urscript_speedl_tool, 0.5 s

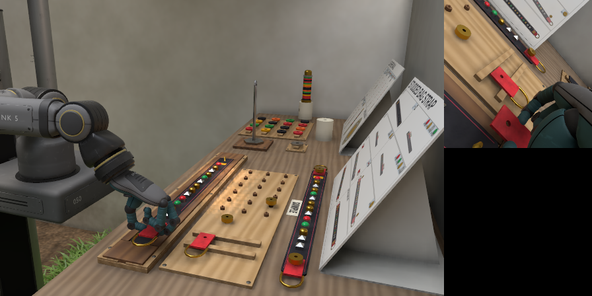R -112 326 589, 1 100 0, 95 -1 -32, 13, tips 14 21 90, 15 56 91, 6 38 53. Base. Camera 1140, 0 28 96, 100 -1 0

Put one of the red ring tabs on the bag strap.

speedl(in_tool([-0.006, -0.020, 0.000, 0.00, 0.00, 0.00]), a=5)
rq_move(255)
set_thumb([0.000, 0.000, 0.000])
set_index([0.000, 0.000, 0.000])
set_middle([0.000, 0.000, 0.000])
set_base([0.000, 0.000, 0.000])
